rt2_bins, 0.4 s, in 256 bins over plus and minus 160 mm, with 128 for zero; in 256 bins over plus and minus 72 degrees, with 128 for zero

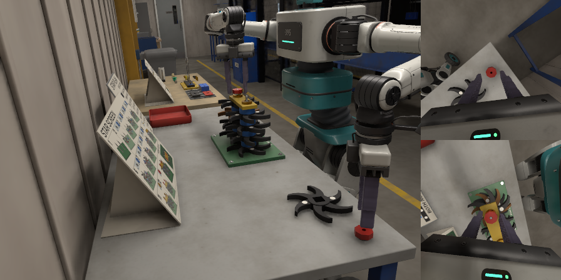R 341 -16 1011, 0 0 -100, -89 46 0, 48. L 250 630 860, 0 0 -100, 50 87 0, 54. Base. Camera 657 1160 1272, -16 -92 -35, -98 20 -8

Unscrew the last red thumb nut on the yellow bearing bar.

0 127 128 128 128 128 86 161 128 128 128 128 128 128 147 128 128 128
